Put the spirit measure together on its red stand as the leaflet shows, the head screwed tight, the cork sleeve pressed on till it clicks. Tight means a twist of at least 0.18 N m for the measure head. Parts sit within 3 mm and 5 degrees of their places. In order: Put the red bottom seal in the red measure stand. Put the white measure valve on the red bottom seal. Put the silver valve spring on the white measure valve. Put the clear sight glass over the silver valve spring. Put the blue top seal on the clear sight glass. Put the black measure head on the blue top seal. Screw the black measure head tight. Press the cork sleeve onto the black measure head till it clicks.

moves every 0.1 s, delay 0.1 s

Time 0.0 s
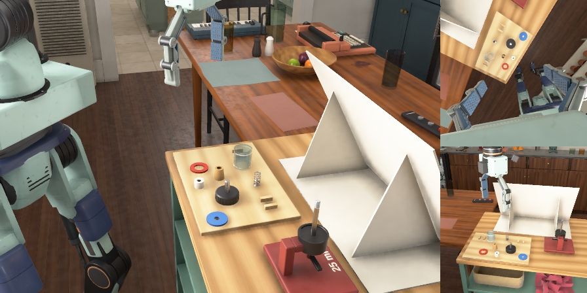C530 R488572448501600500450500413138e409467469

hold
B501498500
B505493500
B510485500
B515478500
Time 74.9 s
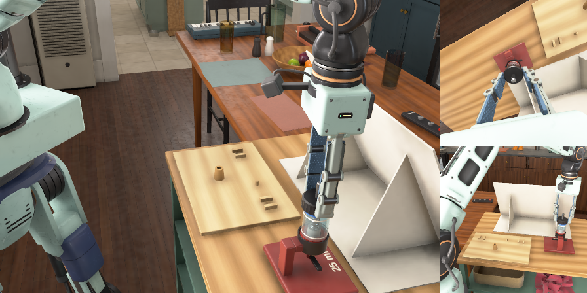C530 R536597389500600500490500600047e463500430

R500501500500500500515
R500501500500500500509
hold
hold
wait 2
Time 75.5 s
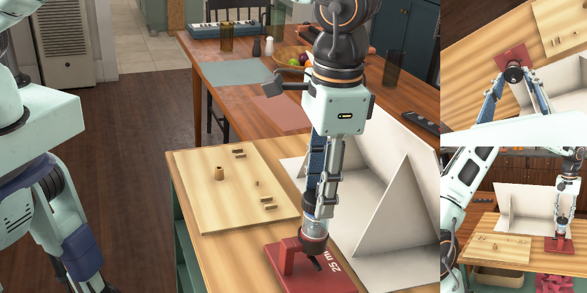C530 R536597389500600500490500600056e463500430

R500500500500496500500
R500500500500477500500
R500499500501456500500
R500499499501447500500
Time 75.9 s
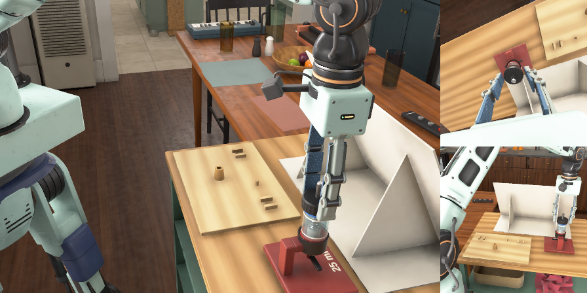C530 R536597389500600500467500594056e462500428

R500500499500445499500
R500500500500444499500
R499499500500444500500
R500500500500446500500
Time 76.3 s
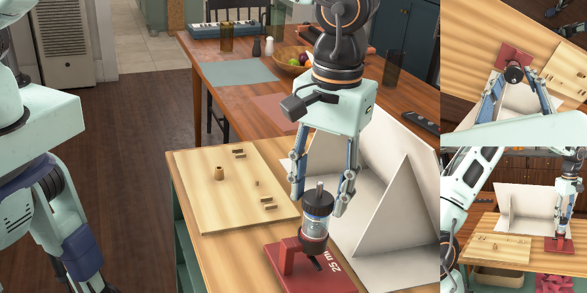C530 R535597389500600500404500528056e460498423

R501500500501445500500
R500500500501446500500
R500500500500445500500
R500500500500446499500
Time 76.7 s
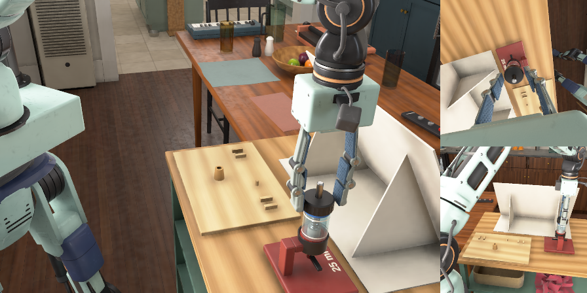C530 R536597389500600500410500456056e458497417

R500500500501446500500
R499500500500444500500
R500500500500445500500
R500500500500446500500
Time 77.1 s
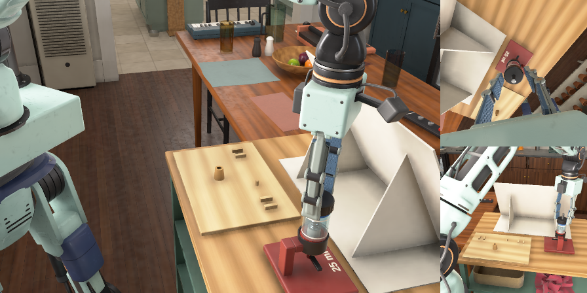C530 R536597389500600500473500404056e456497412

R500500500501446500500
R500500500501446500500
R500500500500445500500
R500500500500446500500
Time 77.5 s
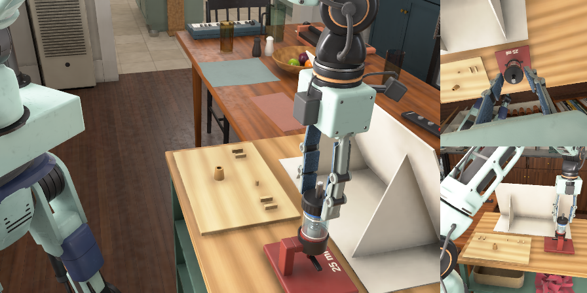C530 R536597389500600500560500420056e454498407

R500500500500444500500
R500500500500445499500
R500501500501445500500
R500500500501446500500
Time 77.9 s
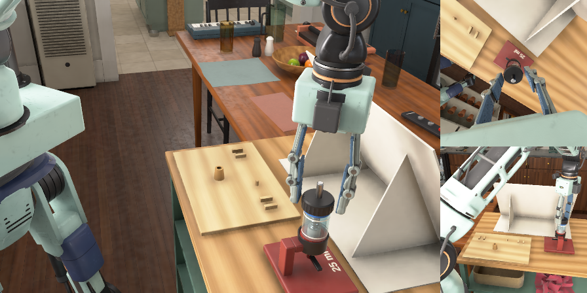C530 R536597389500600500598500482056e453499401

R500500500500450500500
R500500500500469500500
R500500500500489500500
hold
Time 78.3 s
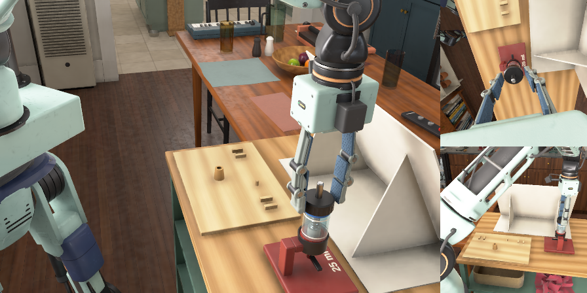C530 R536597389500600500592500540056e452501398

hold
hold
hold
R500500500500500500488
hold
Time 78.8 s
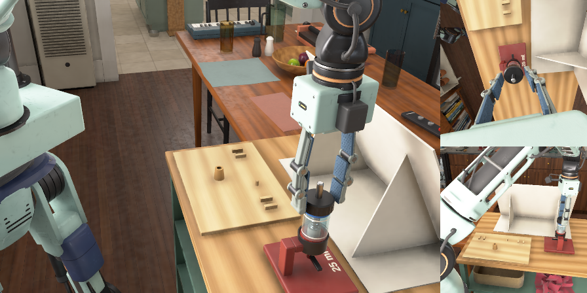C530 R536597389500600500592500540050e452500398

hold
hold
R500500500500512500500
R500501500500535500496
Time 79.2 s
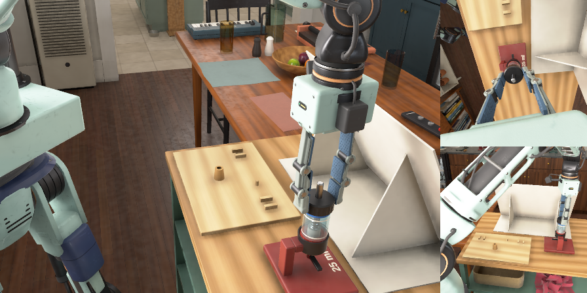C530 R536597389500600500596500526047e452500398

R500501500500550500500
R500501500500554500500
R500501500500555500500
R500501500499556500500
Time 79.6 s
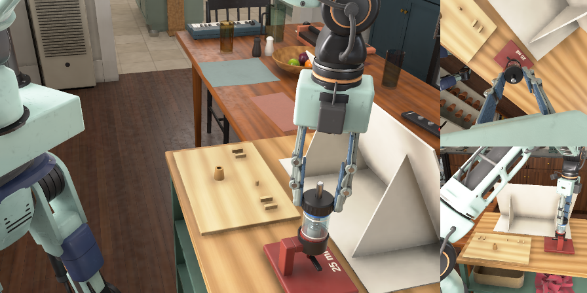C530 R535597389500600501585500447047e453498403

R501501500499555501500
R501501500500555501500
R501501500500554500500
R501501500500554500500
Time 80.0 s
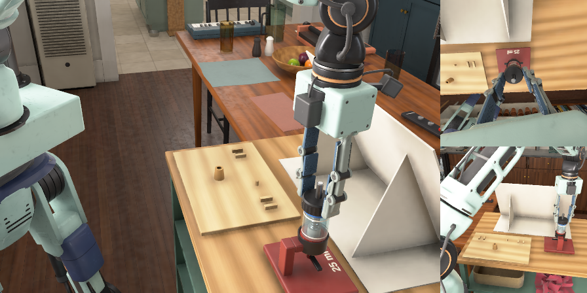C530 R535597389500600500517500401047e455497409

R501501500500554500500
R501501500500554500500
R501501500500556501500
R501501500500555501500
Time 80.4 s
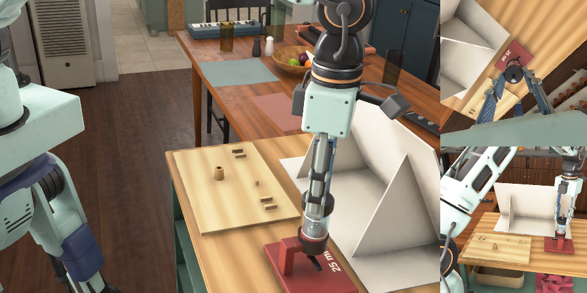C530 R535597389500600501447500415047e457497414

R501501500499555500500
R501501500499554500500
R501501500499554500500
R500501500499554501500
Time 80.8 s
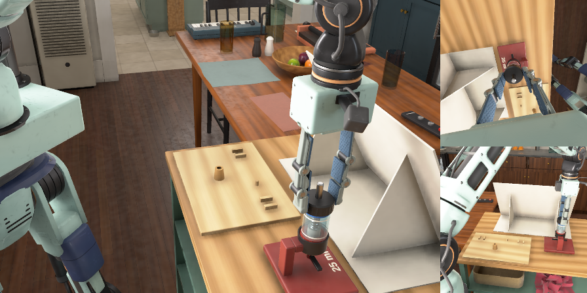C530 R536597389500600500402501482047e459497420

R500501500500555501500
R500501500500556501500
R500501500499555501500
R500501500499555501500
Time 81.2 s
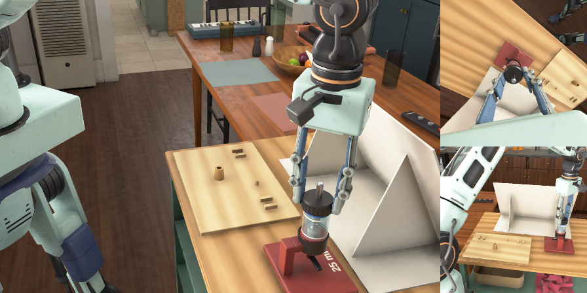C530 R536597389501600500428500570047e461498425

R500501500500554501500
R500501500500555501500
R500501500500542501500
R500501500500521500500
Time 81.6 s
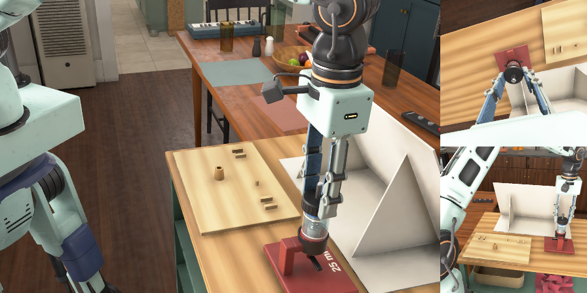C530 R536597389500600500489500599047e463500430

hold
hold
R500501500500500500514
R500501500500500500510
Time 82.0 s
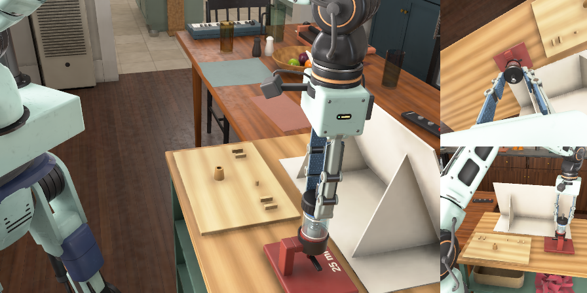C530 R536598389500600500491500600053e463500431

hold
hold
R500499500500496500500
R500500500500476500500
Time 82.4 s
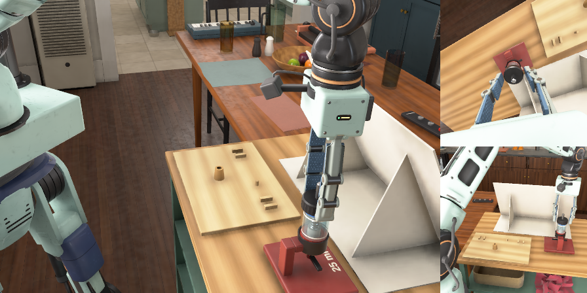C530 R536597389500600500483500599057e463500430

R500500500500456500500
R500500499500447500500
R500499499500445500500
R500499500500444500500
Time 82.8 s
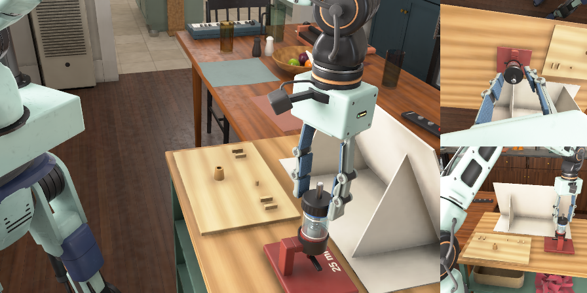C530 R536597389500600500418500557057e461498426

R500500500501445500500
R500500500501445500500
R500500500500446500500
R500500501500445499500
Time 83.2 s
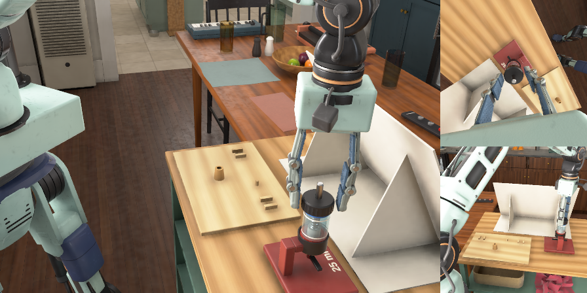C530 R536597389500600500401500487057e459497420

R500500500501445500500
R500500499500445500500
R500500500500444500500
R500500501500445500500
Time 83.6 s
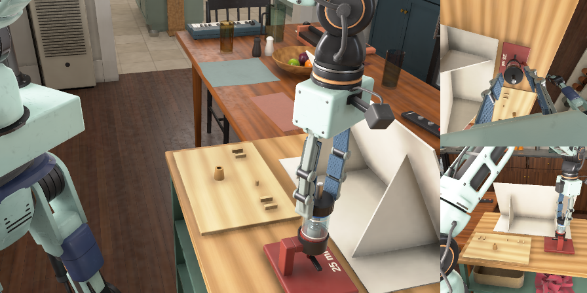C530 R536597389500600500452500412057e457497415

R500500500501446500500
R500500500501445500500
R500500499500445500500
R500500500500446500500
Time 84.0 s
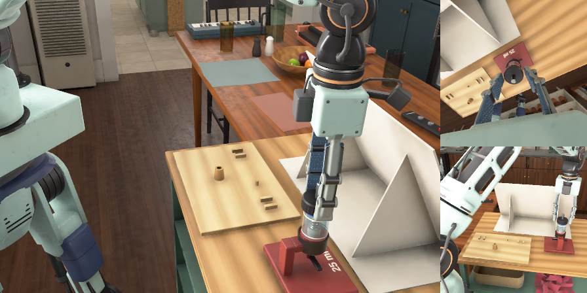C530 R536597389500600500534500406057e455497409

R500500500500446500500
R500500500501445500500
R500501500501444500500
R500501500500446499500
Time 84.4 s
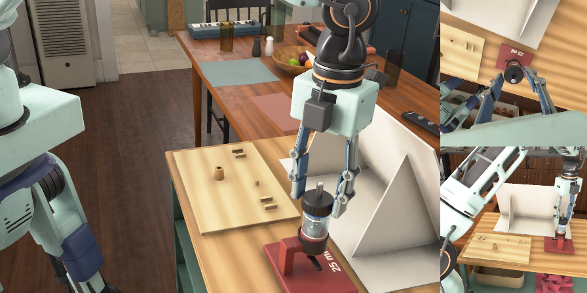C530 R536597389500600500588500452057e454499404

R500500500500445499500
R500499500500445500500
R500500500500446500500
R500500500500446500500
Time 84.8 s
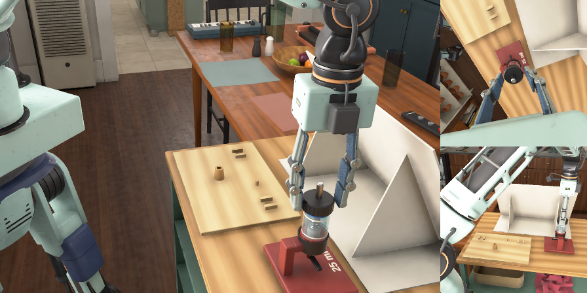C530 R536597389500600500594500533057e452500398

R500500500500449500500
R501500500501468500500
R500500500501489500500
hold
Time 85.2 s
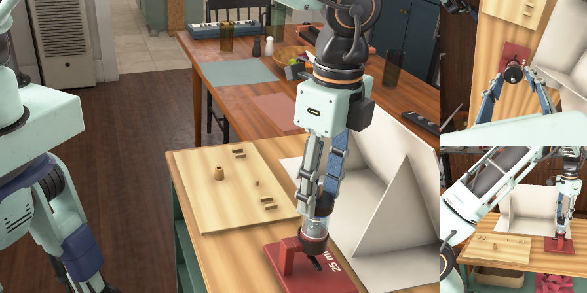C530 R536597389500600500567500574057e451502395

hold
R500500500500500500488
hold
hold
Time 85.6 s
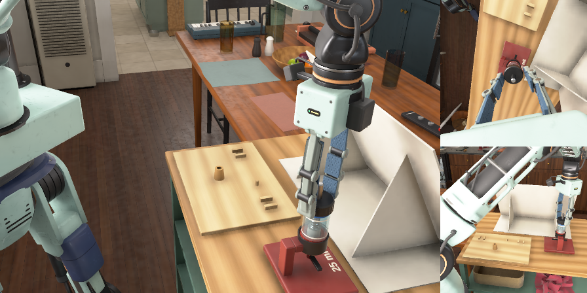C530 R536597389500600500567500574048e451502395

R500500500500500500495
R500500500500504500500
R500501500500524500500
R500501500500544500500
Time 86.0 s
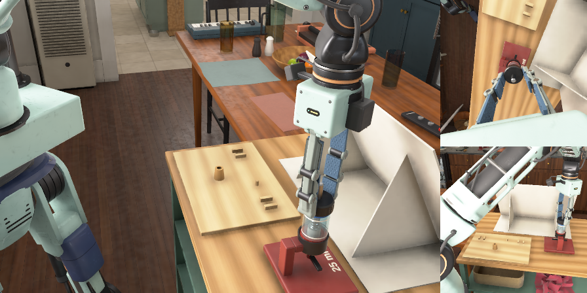C530 R536597389500600501583500556047e452501396

R500501501500553500500
R500501501499555500500
R500501501499555501500
R500501500500554501500
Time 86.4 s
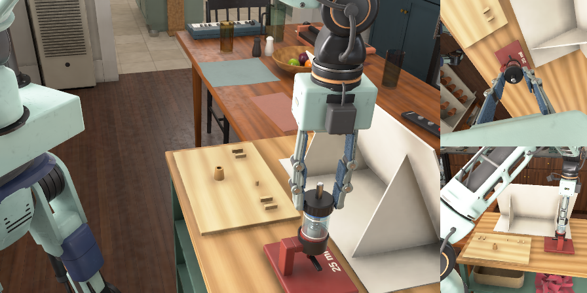C530 R535597389500600500597500475047e453499402

R500501500500554501500
R501501500500555501500
R501501500500556501500
R501501500500554500500
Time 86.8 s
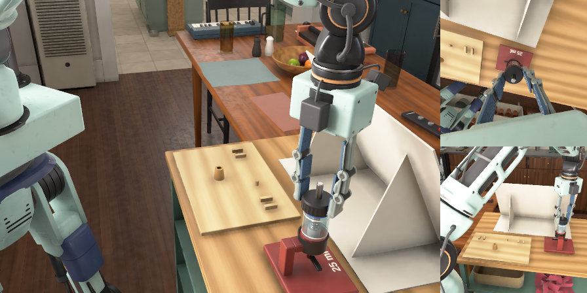C530 R535597389500600500546500411047e455498407

R501501500500554500500
R501501500500554500500
R501501500500555500500
R501501500500555501500
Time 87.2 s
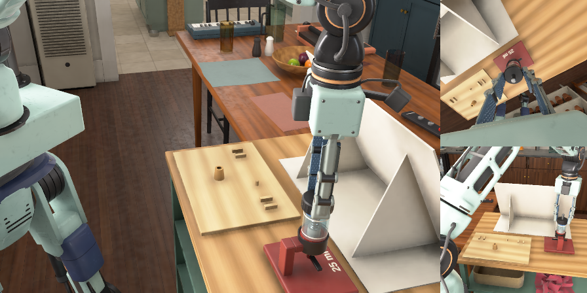C530 R535597389500600500465500406047e456497413

R501501500500555501500
R501501500500554500500
R501501500499555500500
R501501500499555500500
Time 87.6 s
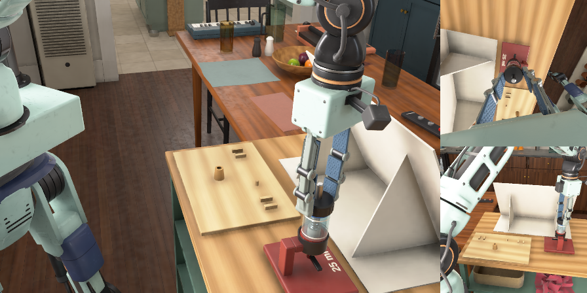C530 R536597389500600501407500462047e458497418

R500501500499555500500
R500501500499555501500
R500501499500555501500
R500501499500555501500
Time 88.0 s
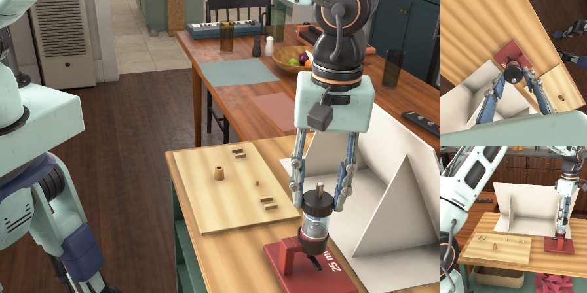C530 R536598389501600501410500543047e460498423

R500501500500556501500
R500501500499552501500
R501501500499532499500
R500501500500512500500
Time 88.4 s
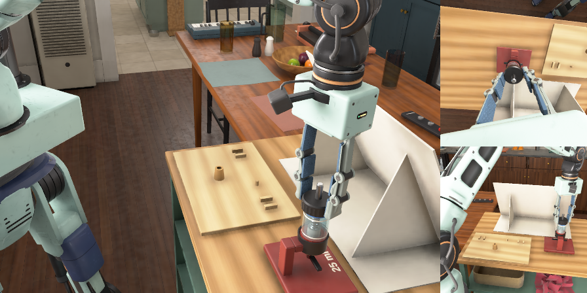C530 R536598389500600500448500585047e462500428

hold
hold
R500500500500501500514
R500500500500501500513
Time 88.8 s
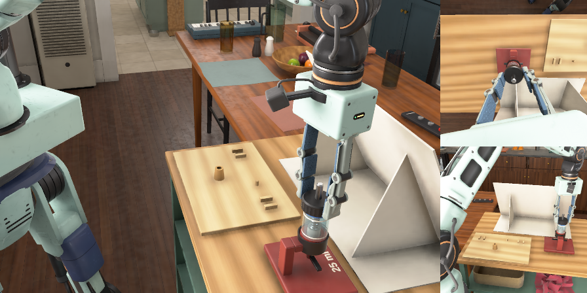C530 R536598389500600500450500586050e462499428

hold
hold
hold
hold
R500489500500497500500
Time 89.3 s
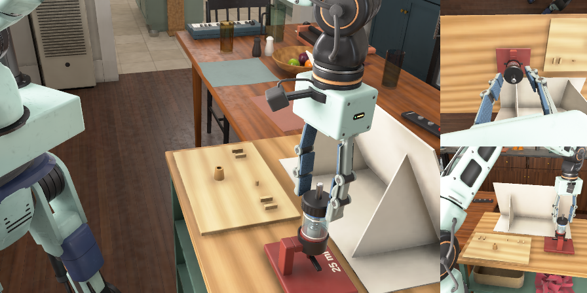C530 R535597389500600500450500586060e462499428

R500476500500494500500
R498467503500491499500
R495467508500489500500
R488476522500489500500
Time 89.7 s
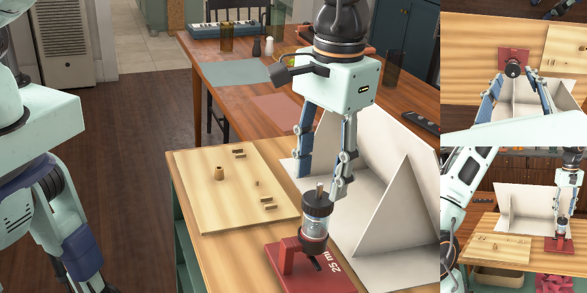C530 R535585390500600500440500580060e458494428

R481490536500489500500
R476501544500488501500
R475508545500488501500
R475513545500488501500
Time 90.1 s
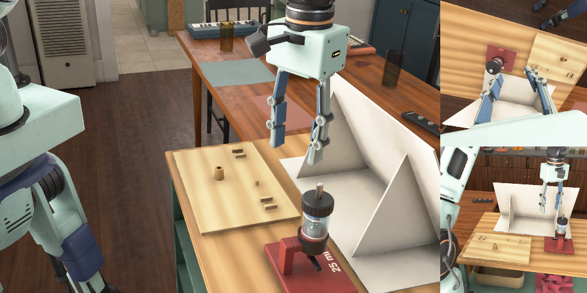C530 R525584408500600500426500568060e447484437

R475515544500489500500
R475518543500489500500
R476520543500488501500
R476522542501488501500
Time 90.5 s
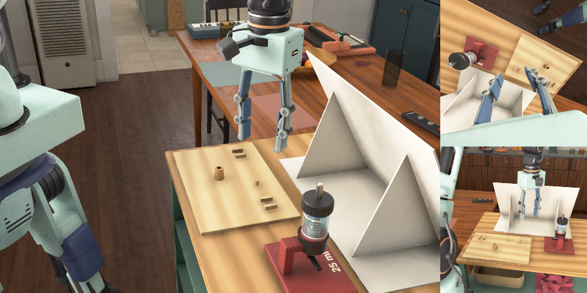C530 R514592427501600499416501554060e439478443

R477523541501489500500
R478525540500489500500
R478528539500488501500
R480532536500488501500
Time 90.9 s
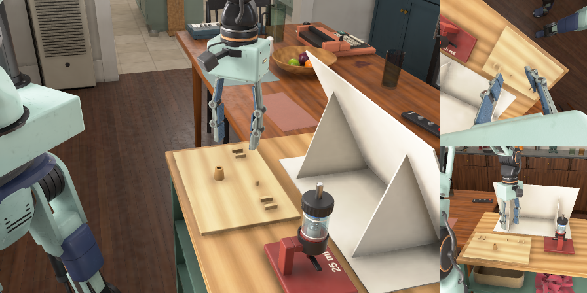C530 R504604445500600500407500538060e436477448

R482533531500489500500
R486528524501492500500
R491522515501495500500
R496512507
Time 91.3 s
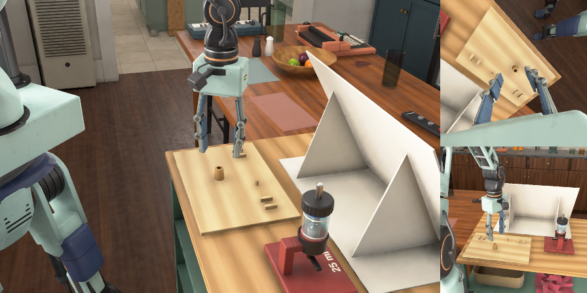C530 R498617456500600500403500525060e439480453

R499503502500499500500
hold
hold
R501508500501500500478
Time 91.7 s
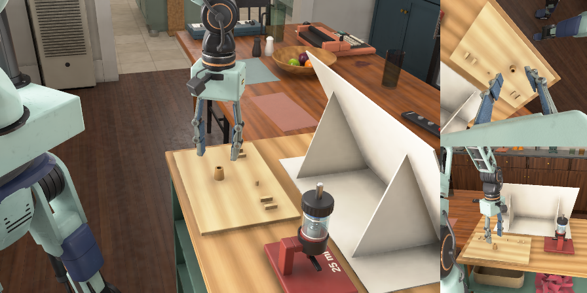C530 R498617456500600500403500525060e440481453

R502517501
R502524501
R501525501
R500519500
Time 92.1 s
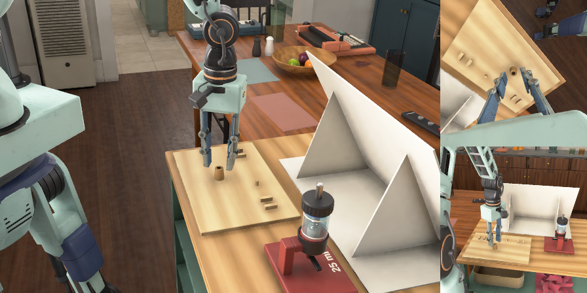C530 R498626457500600500403500525038e446485454

R500511500
R499505500
hold
hold
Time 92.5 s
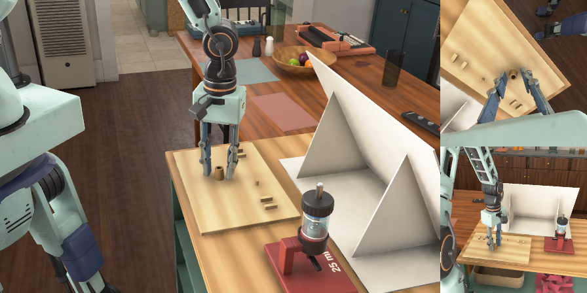C530 R498629457500600500403500525038e448487454

hold
R501500500500500500472
hold
R500500500
hold
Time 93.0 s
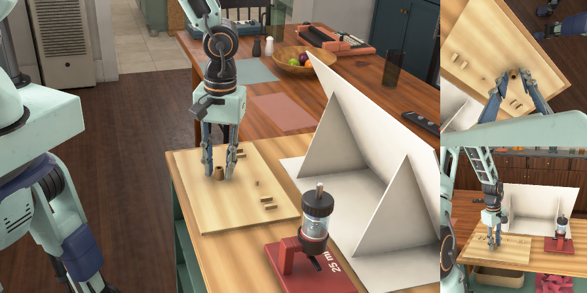C530 R498629457500600500403500525020e448487454

hold
hold
R500496500
R500488500
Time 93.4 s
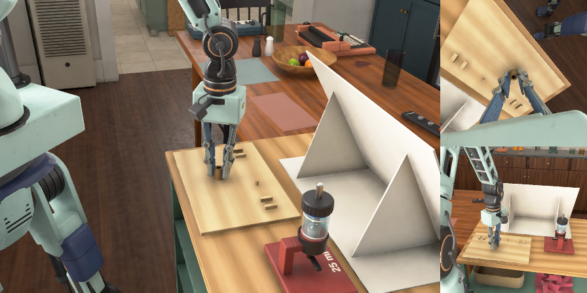C530 R498629457500600500403500525020e447486454

R500479500
R500471500
R500471500
R500477500
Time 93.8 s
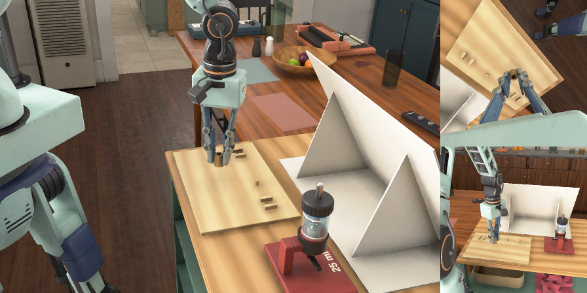C530 R498617457500600501403500525020e440481453

R500486500
R500494500
hold
hold
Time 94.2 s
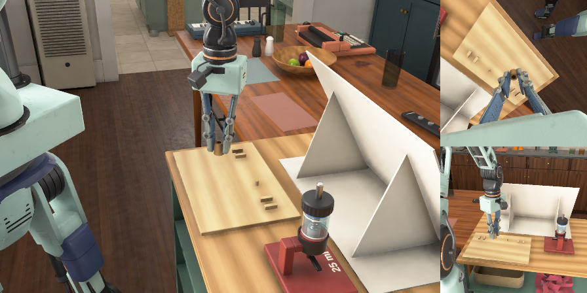C530 R498614457500600500403500525020e438479453

R503492493500493500500
R508482486500485500500
R513473478500478500500
R516469472500473500500
